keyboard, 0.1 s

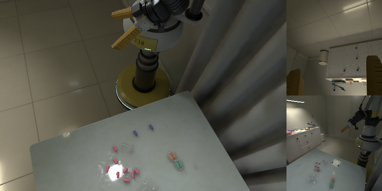R -68 526 567, -75 65 9, 8 22 -97, 111. Camera 852, 8 87 49, 100 -9 0

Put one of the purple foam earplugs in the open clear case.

-
